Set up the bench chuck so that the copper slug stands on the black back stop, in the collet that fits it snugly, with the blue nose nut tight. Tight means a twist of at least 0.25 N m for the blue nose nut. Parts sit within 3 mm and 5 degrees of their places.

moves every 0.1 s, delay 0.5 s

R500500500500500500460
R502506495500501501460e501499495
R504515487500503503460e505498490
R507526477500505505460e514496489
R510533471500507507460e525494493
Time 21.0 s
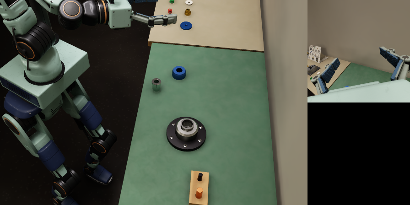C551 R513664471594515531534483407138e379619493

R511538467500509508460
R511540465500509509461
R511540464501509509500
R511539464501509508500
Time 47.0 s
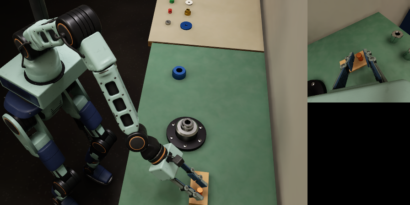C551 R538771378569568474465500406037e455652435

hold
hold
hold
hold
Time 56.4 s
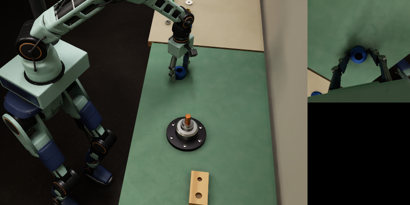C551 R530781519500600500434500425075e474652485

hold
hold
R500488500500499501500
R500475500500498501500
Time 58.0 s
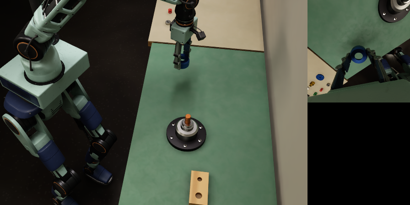C551 R531748500500600500450500414058e458636471

R502500449499493500500
R502500449499493500500
R502499449499493500500
R501500452500493500500
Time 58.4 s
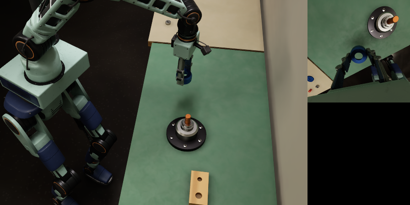C551 R532748478500600501460501409058e455637461

R501507461500495500500
R501513471499496500500
R501516483
R500514493
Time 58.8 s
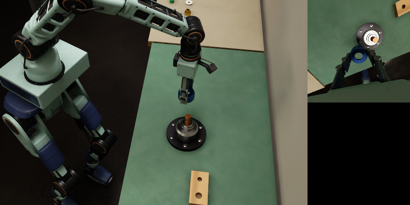C551 R533748455500600500470500405058e453639451

R500508498
hold
hold
hold
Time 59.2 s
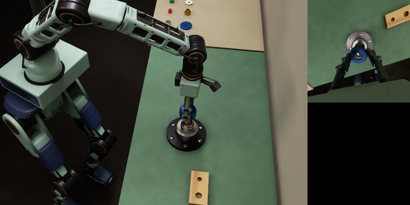C551 R533753442500600500476500403058e454644445

hold
R500504501
R501509502
R501515501
R500517500
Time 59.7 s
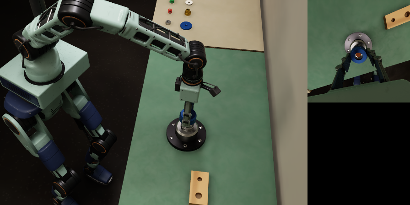C551 R533755441500600500476500403058e455644445

R500515500
R500510500
R500508500
R500507500
hold
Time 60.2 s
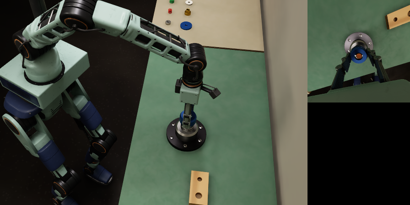C551 R534760442500600500476500403058e457647444

R500502500500499500500
hold
R500503500
hold
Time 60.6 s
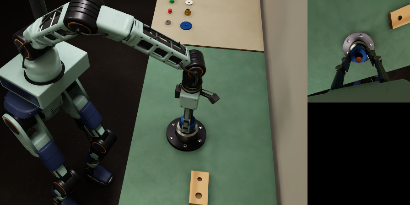C551 R533765442500600500476500403058e458649443

hold
R500503500500523500500e504497510
R500503500500547500500
R500503500500555500500
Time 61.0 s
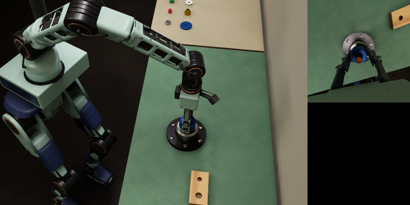C551 R533765442500600500477500403058e458649443

R500502500501556500500
R500502500501555499500
R500502501500556499500
R500502501500555499500
R501502501501555499500
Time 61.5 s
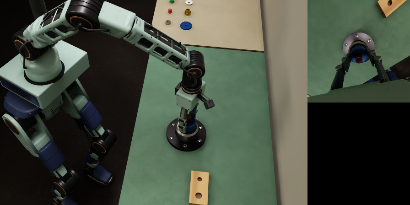C551 R533765442500600500429500429058e460647448

R501502501501555499500
R501502501500556499500
R501502501500556499500e506499520
R501502501500555499500
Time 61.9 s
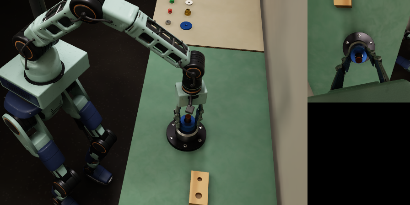C551 R533765442499600500400499505058e462645455

R501502501500556500500
R501502501500556500500
R501502501500556500500
R501502501501556500500
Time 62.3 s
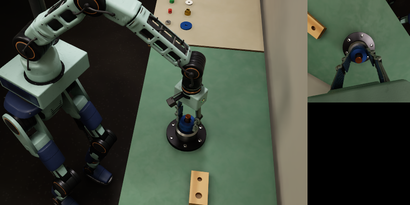C551 R533766442500600500436500577058e464645462

R501502501501555499500
R501502501501555499500
R501501501501555500500
R501501501501554500500e507505518
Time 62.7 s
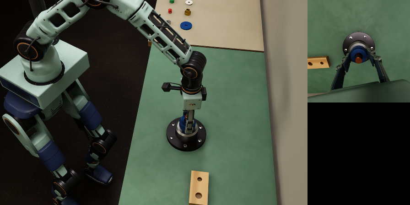C551 R533766442500600500516500599058e467645469

R501501501501554499500
R501501501500556499500
R501501501500556499500
R501501501500556499500
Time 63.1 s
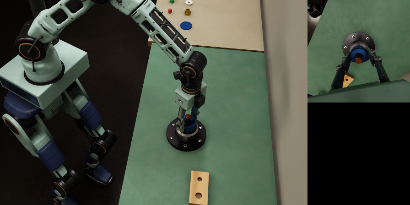C551 R533766441499600500584501554058e469646476

R501501501500555499500
R501501502500555499500
R501501502500555499500
R501501502500555499500e507511519
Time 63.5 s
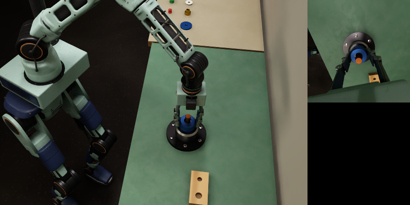C551 R533766441499600500597501475058e472649483

R501501502500555500500
R501501502501554500500
R501501502501554500500
R501501502501552500500
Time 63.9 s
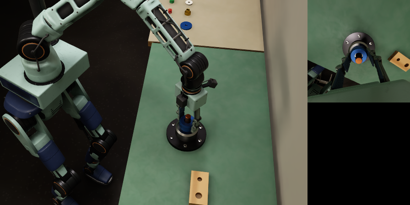C551 R533766441500600500546500411058e474652490

R501501502501531500500
R501502502501511500516
hold
hold
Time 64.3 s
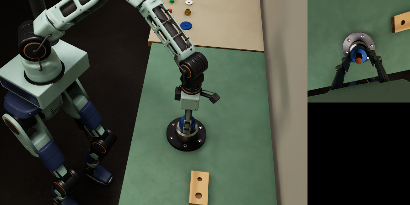C551 R533766441500600500464500407058e477657497

hold
R499500499500496500500
R500500500500476500500
R500500500500456500500
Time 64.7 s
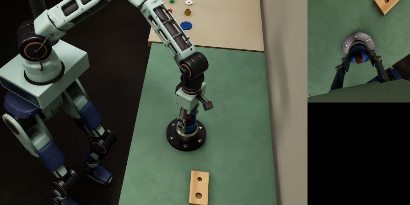C551 R534766442500600500440500420065e478659499

R500499499500447499500e494489489
R500499499499446499500
R500500501499445500500
R500500500500445500500
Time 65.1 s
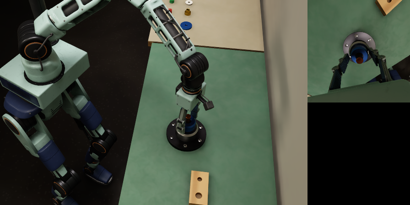C551 R534766442499600500452500412074e478658497

R500500500500446500500
R500500500499445500500
R500499500499446500500
R500499499500446500500
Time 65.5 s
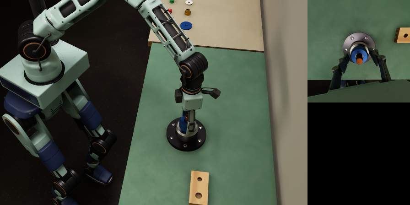C551 R533766442500600500533500406074e475653492

R500500499500445500500
R500500500500445500500
R500500501500444500500
R500500500500446500500
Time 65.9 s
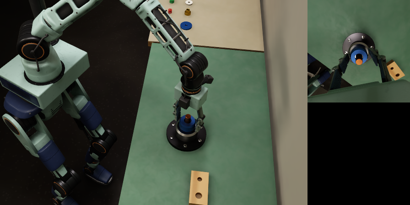C551 R533766442500600500592500460074e472649485

R500500499499445500500
R500499499499445500500e495497488
R499500500500446500500
R500500500500445500500
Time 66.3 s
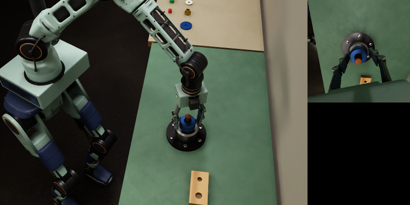C551 R533766442500600500591500542074e470646477

R500500500500446500500
R500500500499446500500
R500500500499445500500
R500500500500445500500
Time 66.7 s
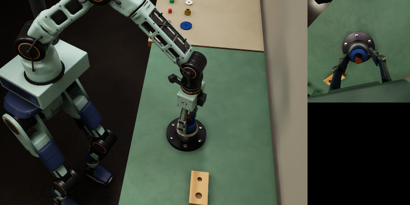C551 R533766442500600500529500596074e467645471

R500500500500447501500
R500500500499446500500
R500500500500445500500
R499500499500445500500
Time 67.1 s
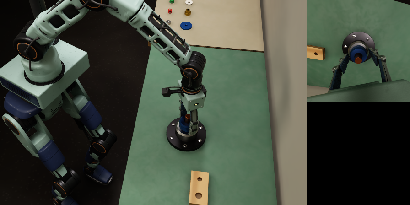C551 R533766442500600500448500586074e465645464

R500501499500445500500
R500501501499446500500e497503488
R500500500499446500500
R500500500500444500500
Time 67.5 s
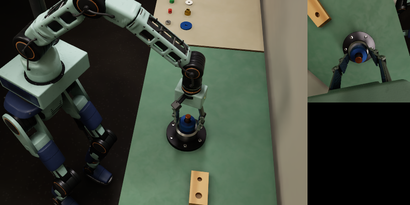C551 R533766442500600500402500520074e463645456

R500500499500445501500
R500500500500449500500
R499500501500468500500
R499500500500489500500
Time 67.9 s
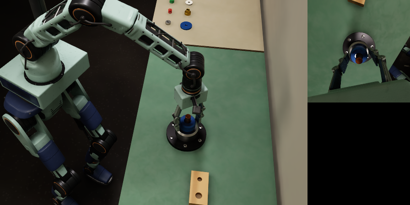C551 R534766442500600500419500441074e461647450

hold
hold
R500501500500501500471
hold
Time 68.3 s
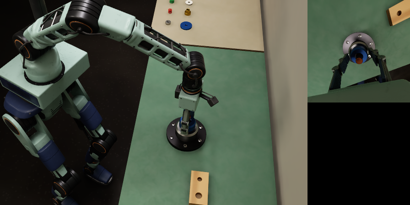C551 R533766442500600500476500403074e459649444

R500500500
hold
hold
hold
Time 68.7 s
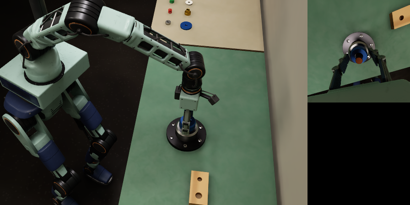C551 R533766442500600500477500403074e459649443

hold
hold
R500500501500523500500
R500500501501546500500
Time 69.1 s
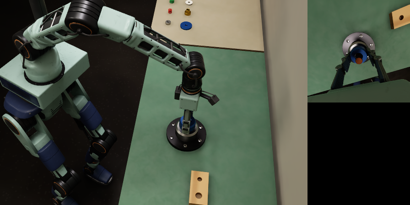C551 R533766442500600500477500403058e459649443

R500500501501554500500
R500499501501554499500
R500499501500555499500
R500499501500555499500
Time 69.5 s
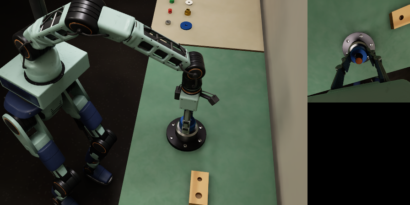C551 R533766442500600500463500407058e459649445

R500499501501556499500e505495519
R500499501501556499500
R500499501500555499500
R500499501500555499500
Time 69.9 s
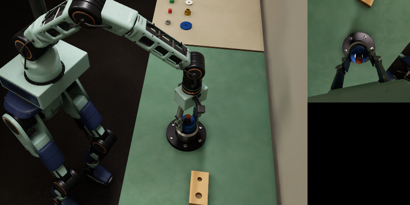C551 R533766442499600500407499464058e461646452

R500499501500554499500
R500499502500555499500
R500499502500554500500
R501499502500555500500
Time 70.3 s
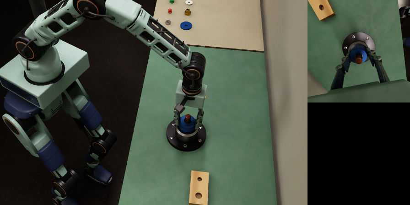C551 R533766442499600500411499546058e464645459

R501499502500555500500
R501499502500555500500
R501499502500556500500
R501499502501554500500
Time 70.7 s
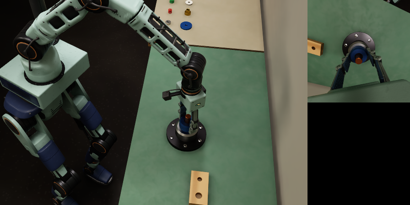C551 R533766442500600500474500596058e466645466

R501499502501555500500e506504519
R501499502501554499500
R501499502500554499500
R501499502500555499500
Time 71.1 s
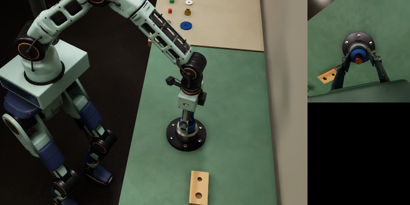C551 R533767442500600500554500584058e468645473

R501499502501554499500
R500499502501554499500
R500499502500555499500
R501499502500554500500
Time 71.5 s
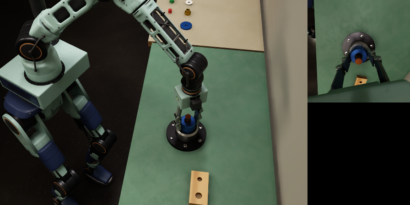C551 R533767441499600500599501516058e471648480

R501499502500555500500
R500499502501554500500e506510518
R500499502501554500500
R500499503501555500500
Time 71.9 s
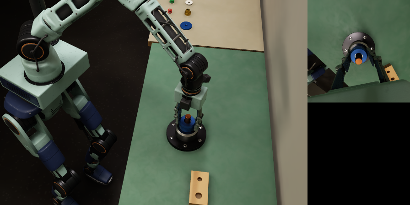C551 R533767441500600500578500438058e473650487

R500499503501555500500
R500499503501551500500
R501499503501532500500
R501498503501511500516
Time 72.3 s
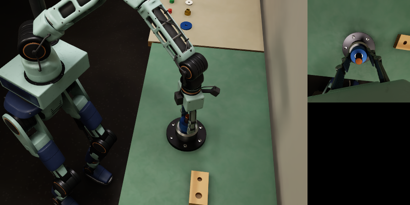C551 R533767441500600500506500400058e476655494

hold
R500499502
hold
R499501499500496500500
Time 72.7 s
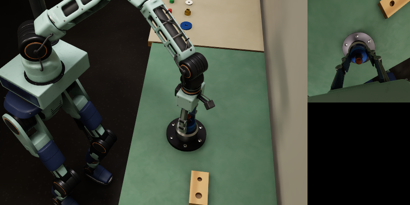C551 R533767441500600499441499419058e478659499

R500500500500478500500
R500500500500458500500
R500500499500449500500e496491488
R499500499500447500500
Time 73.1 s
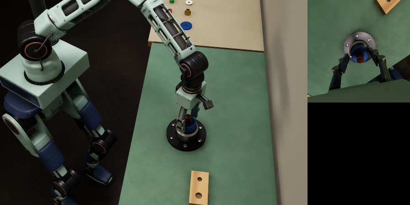C551 R533766442500600500440500420074e478658499

R500499500499447500500
R500499499499447500500
R500500500500448500500
R500500500500449500500
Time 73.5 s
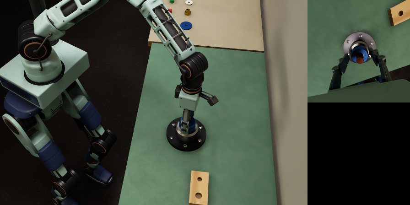C551 R533766442500600500488500401074e476655495

R500499500500448500500
R500500500500448500500
R500500499500448500500
R500500500500447500500
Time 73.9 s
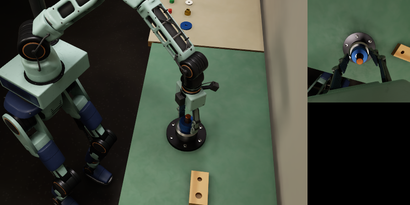C551 R533766442500600500563500422074e474651489

R500499500500448500500e495495488
R500500500500449500500
R500501500500448500500
R500500499499448500500
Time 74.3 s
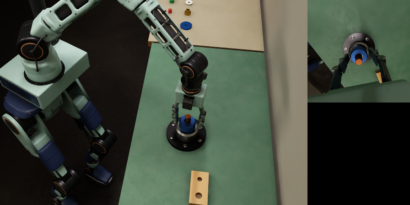C551 R533766442500600500600500491074e471648482

R500499500499448500500
R500499501500449500500
R500500500500448500500
R499500499500449500500
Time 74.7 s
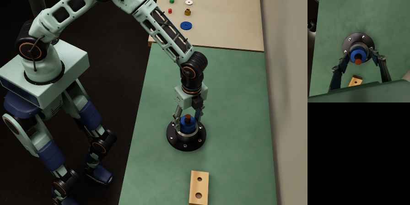C551 R533766442500600500576500565074e469646476

R500500500500447500500
R500500500500447500500
R500500500500449500500
R500500500499449500500
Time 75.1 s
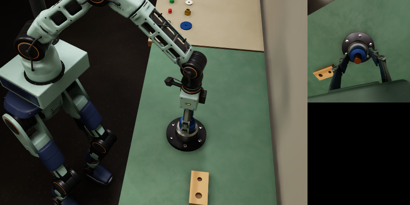C551 R533766442500600500507500600074e467645469

R500500499499449500500
R500500500500448500500e496502487
R500500500500448500500
R500501500500448500500
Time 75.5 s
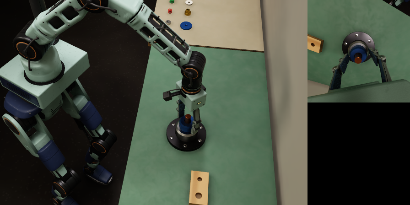C551 R533766442500600500433500574074e464645462

R499501500500449500500
R500500499499448500500
R500500500499447500500
R500500500500451500500
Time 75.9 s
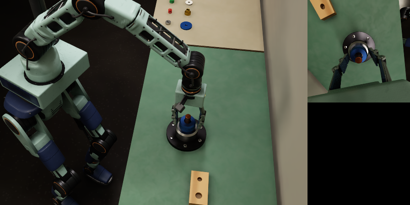C551 R533766442500600500400500504074e462645456

R500501500500470500500
R500501500500490500500
R500501501
hold
